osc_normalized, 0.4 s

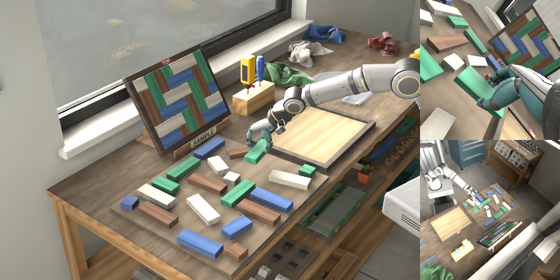R 520 378 90, 0 0 -100, 89 45 0, 36, tips 13 15 105, 18 63 105, 3 64 105. Base. Camera -568 1223 959, 73 -45 -52, -54 -84 -3

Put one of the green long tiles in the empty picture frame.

[-0.001, 0.001, 0.002, 0.000, 0.000, 0.000, 0.47, 0.000, 0.000, 0.000, 0.000, 0.000, 0.000, 0.000, 0.000, 0.000, 0.000, 0.000, 0.000]
